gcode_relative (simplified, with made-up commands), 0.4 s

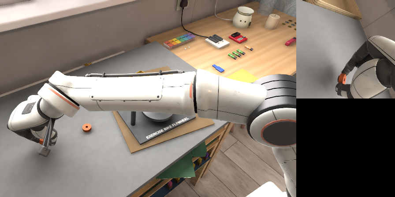R 612 529 41, 15 -13 -98, 65 76 0, 10, tips 21 44 176, 22 88 178, 10 64 89, -15 61 80, -31 59 73. Base. Camera 125 488 641, 59 -40 -70, -50 -86 7

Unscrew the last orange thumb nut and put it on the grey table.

G91 G1 X-1.4 Y1.3 Z-2.5 A-10.1 B-11.9 C1.2 S0.0
